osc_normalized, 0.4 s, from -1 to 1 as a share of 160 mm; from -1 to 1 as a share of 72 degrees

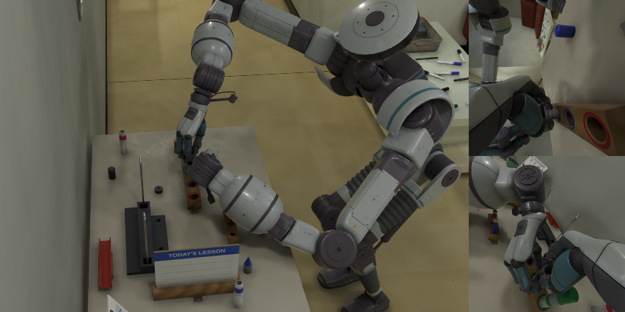R 725 -115 120, 0 1 -100, 86 51 1, 16, tips 21 39 153, 34 77 155, 9 75 154. L 728 -110 71, 34 -74 -58, 91 42 0, 15, tips 21 -40 153, 34 -77 154, 10 -75 154. Base. Camera 1306 1384 1384, -35 -70 -62, -91 41 4

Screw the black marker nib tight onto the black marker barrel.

[-0.004, 0.000, -0.001, -0.007, -0.002, -0.170, 0.98, 0.000, 0.000, 0.000, 0.000, 0.000, 0.000, 0.000, 0.000, 0.000, 0.000, 0.000, 0.000, 0.000, 0.000, 0.000, 0.99, 0.000, 0.000, 0.000, 0.000, 0.000, 0.000, 0.000, 0.000, 0.000, 0.000, 0.000, 0.000]
